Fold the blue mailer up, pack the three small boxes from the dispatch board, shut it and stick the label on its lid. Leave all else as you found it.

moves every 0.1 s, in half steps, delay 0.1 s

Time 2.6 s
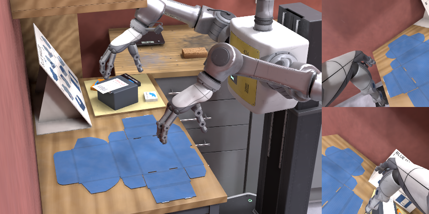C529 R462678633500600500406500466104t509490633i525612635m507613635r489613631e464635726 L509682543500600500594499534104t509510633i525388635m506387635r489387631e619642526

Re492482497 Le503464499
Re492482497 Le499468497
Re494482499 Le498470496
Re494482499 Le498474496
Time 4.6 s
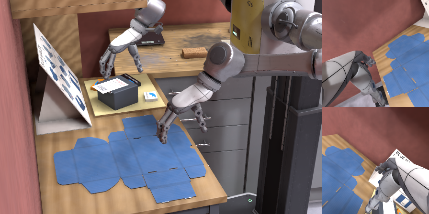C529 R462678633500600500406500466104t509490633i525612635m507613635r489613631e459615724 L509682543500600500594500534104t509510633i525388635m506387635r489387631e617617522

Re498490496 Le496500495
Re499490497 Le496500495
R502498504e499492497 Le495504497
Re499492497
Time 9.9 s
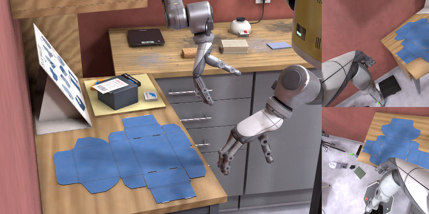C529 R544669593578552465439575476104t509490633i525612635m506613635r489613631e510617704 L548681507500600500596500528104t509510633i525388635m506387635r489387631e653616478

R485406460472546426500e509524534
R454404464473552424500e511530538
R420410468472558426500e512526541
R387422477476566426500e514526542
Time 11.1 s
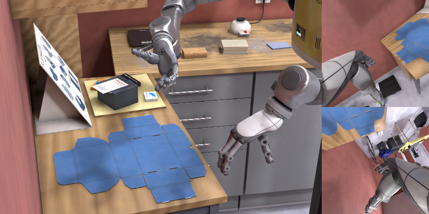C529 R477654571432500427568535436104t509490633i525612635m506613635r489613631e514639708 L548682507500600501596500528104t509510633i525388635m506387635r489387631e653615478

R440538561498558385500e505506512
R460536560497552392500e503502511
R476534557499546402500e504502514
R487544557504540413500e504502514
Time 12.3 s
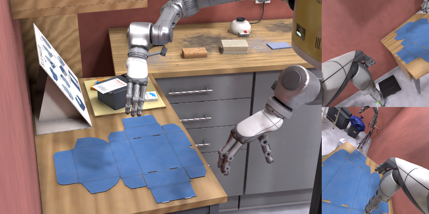C529 R477696605491599491504491400104t509490633i525612635m506613635r489613631e516642714 L548681507500600500596500528104t509510633i525388635m506387635r489387631e653615478

R520516518508502481500
R512508511503502490500
R506502506502502496500
hold
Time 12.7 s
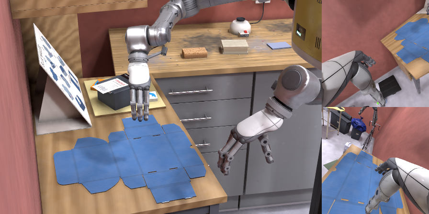C529 R480698607500600495502495400104t509490633i525612635m506613635r489613631e516642714 L548681507500600500596500528104t509510633i525388635m506387635r489387631e653615478

hold
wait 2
R503496504
hold
hold
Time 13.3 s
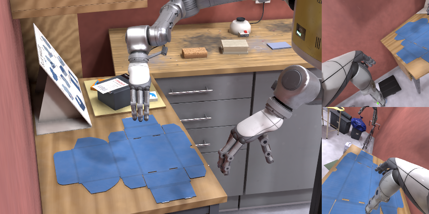C529 R480698607500600495502495400104t509490633i525612635m506613635r489613631e516642714 L548681507500600500596500528104t509510633i525388635m506387635r489387631e653615478

R503498504
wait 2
Li499500500m500504500
Li497500500m499525496r499517501
Li494500500m499554477r499546491
Li493500500m500555459r500565460
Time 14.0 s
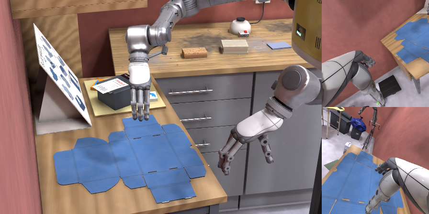C529 R480698608500600495502495400104t509490633i525612635m506613635r489613631e516642714 L548681507500600500596500528090t509510633i521388635m506419629r488410631e653615478

Lm501533455r501547443
Lm501512473r502519455
Lr501502480
Lm500501494r500500494
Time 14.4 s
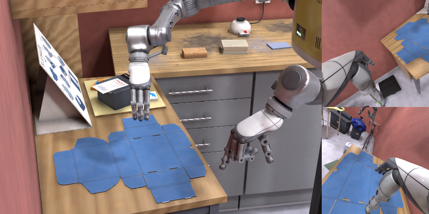C529 R480698608500600495502495400104t509490633i525612635m506613635r489613631e516642714 L548681507500600500596500528073t509510633i517389635m506453585r489457574e653615478

hold
Ri499500500m500496500
Ri497500500m499475496r499483501
Ri494500500m499446477r499454491
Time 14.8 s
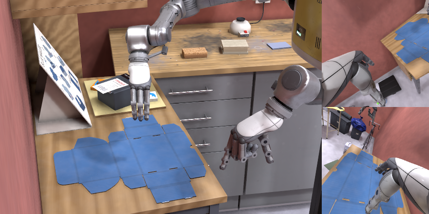C529 R480698607500600495502495400104t509490633i524612635m506609635r489612631e516642714 L548681507500600500596500528073t509510633i517389635m506453580r489457571e653615478

Ri493500500m500445459r500435460
Rm501467455r501453443
Rm501488473r502481455
Rr501498480
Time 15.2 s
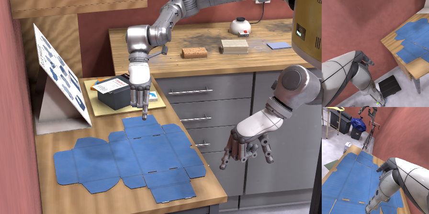C529 R480698608500600495502495400073t509490633i517611635m506548586r489543577e516642714 L548681507500600500596500528073t509510633i517389635m506453580r489457571e653615478

Rm500499494r500500494
R502500501t500502501i499499500 L503498504t500498501i499500500
R499508488500492500500 L497504519499498502500
R496518473503482499500 L490512535498496504500i500501500
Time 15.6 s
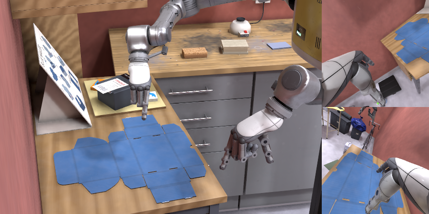C529 R480698607500600495503495400071t509491633i516608635m506547581r489543572e516642712 L548681508500600500596500528072t509509633i516390635m506453580r489457571e652617478

R494524460503478499500t500502501i500501500 L482516550498494504500i500502501
R493528458503476499500t500506501i501497501m500500499r500500499 L478518557498494504500t500489502i501512503m500500498r500499498
R497542464504480502500t500498499i501503499m501500500r501500500 L478520561498494504500t500499500i500504500m501500500r501500500
R500556470502484501500t500499499i500500499m500500501 L482520563497494505500t500498499m500500501
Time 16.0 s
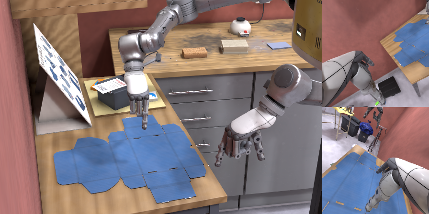C529 R478706597501600498521497402065t509495634i517605636m507547580r489543571e514645698 L543686520497600499594503533060t510502635i517398637m507453579r489456570e643635479

R502566483t500502501i500501500m500500501 L482518563497494505500t500500499i500499499m500500501r500500501
R504570493t500519503i500487502m500500498r500501498 L481520565497494505500t501497500i500501500
R504562497501500503500t501502500i500505499m500500499r499500500 L479520564497494505500t501496500i500504500
R503546499t499499500i500505499 L480520562498492504500t500494501i500506501m500500499r500500499
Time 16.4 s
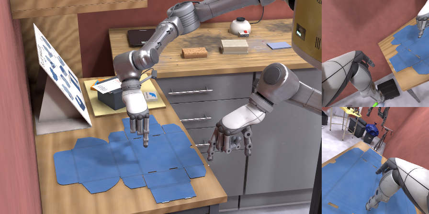C529 R479720595502600498524498403052t511503636i517596638m507547579r490544570e516653691 L539690531494600497593507537060t510502634i516397636m507453580r489456571e631652484

R502528501499500502500t499510501i500493501m500500498r500500499 L480522562498492504500t500501500i500499500m500500499r500501500e435560535
R504518502t500529500i501472501m500500496r500500497 L480522562495494504500t500499500i500501500m500500501r500500501
R504512502t500533498i501468500r500500497 L480522562495494504500t500499499i500501499m500500501r500500501
R503510504t497481497i499520497m500500503r500500502 L479522564498494504500t501497499i500503499
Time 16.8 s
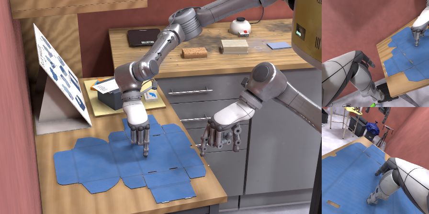C529 R479726594501600498525498403030t513517637i517581639m507547576r489543569e517655689 L534695544491599494590511542056t510499634i516400636m507453580r489457572e618665493

R504514502t496474497i499530497m500499504 L480524562498494504500t501497500i500503500
R503520504t495467496i499527496m500500502e501504489 L478526561498494504500t501495499i500505498
R498524508t496475495i500507498m500500501 L478528561497494505500t501494498i500506497
R499528511t497479495 L476528562497492505500t501495497i500505495e451536553
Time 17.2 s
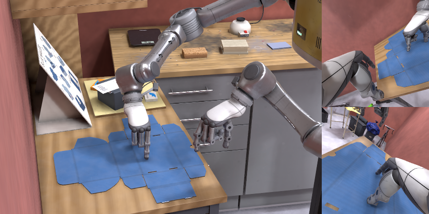C529 R479727593500600499525499403057t510501635i516602637m507547579r489543571e517655687 L529701557488599493588514546048t511494633i516406634m507453581r489457572e607676504

Rt499497499 L476528565498492504500t502495495i500505495
Rt501517503i500495501m500500498r500500498 L477528563498494504500t501493498i500504500m500500499r500500499
R501520507t502531504i501483503m500500496r500500497 L477528560497494505500t501486498i501513499m500500497r500500497
Rt502537503i501475503r500500497 L478528558497494505500t501499498i500502497m500500499r500500499e461526559
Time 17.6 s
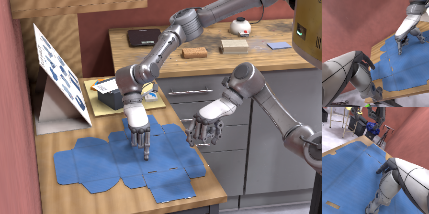C529 R479727594500600498525498403071t509489632i516605636m507547579r489544570e517655688 L524707570485598490585518550036t513485629i517413631m507453580r489457571e598683517

Rt502537502i501474502m500500497r500500497 L479530559498494504500t500501495i499499495m500500501r500500501e465522556
Rt501532501m500500497r500500497 L481536556498494504500t500503496i499497495e472524555
Rt500524501i501484501m500500497r500500497 L488544548497494505500t501499496i500502496e487524550
Rt500513501i501492501m500500497r500501497 L496550541499494506500t501498497i501504498e498524542
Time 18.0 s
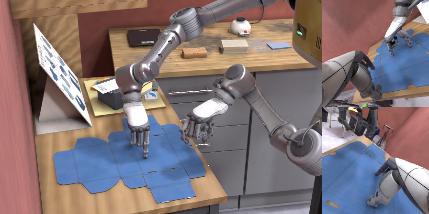C529 R478726594500600498525498403050t511505635i516594638m507547574r489544566e517655688 L520716584482597487581522554032t514483624i516417624m507453580r489457571e592688529

Rt499506500i500499500m500500497r500501497 L501548532500494504500t501498498i501504499e502522533
Rt499503500i500502500m500500497r500501497 L504542522499496502500t500497499i500503500
Rt499502500i500504499m500500497r500501497 L502526513499498502500
Rt499500500i500507499m500501498r500501498 Lt500497500i500503499
